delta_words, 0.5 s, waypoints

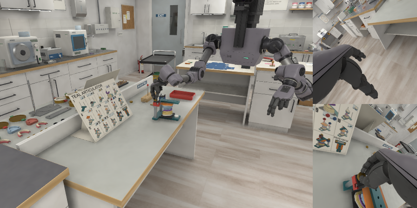R -7 482 1330, -2 100 1, -54 -2 84, 9, tips 16 36 123, 22 59 124, 5 62 125, -12 42 57, -28 40 52. L 620 436 999, 0 100 0, 76 0 65, 96, tips 15 10 124, 26 -103 125, 5 -104 125, -11 -40 66, -27 -37 59. Base. Camera 650, 0 37 93, 100 0 0

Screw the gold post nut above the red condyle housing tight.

R right 1 up 5 ccw 34 tipright 1 open 13t499492501i501506501m500504500r500498508l501497507 L right 0 cw 1t500500500i500500500m500500500r500500500l500500500 B500500500
